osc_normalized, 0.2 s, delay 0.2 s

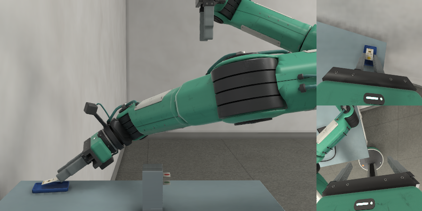R 499 -47 360, 0 0 -100, 0 -100 0, 110. L 835 54 37, 80 17 -57, 20 -98 -1, 24. Camera 589 898 315, 3 -99 -14, -100 -3 0

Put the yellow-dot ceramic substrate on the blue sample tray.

[0.000, 0.000, 0.000, 0.000, 0.000, 0.000, -1.00, 0.004, 0.000, -0.026, 0.000, 0.000, 0.000, 0.61]
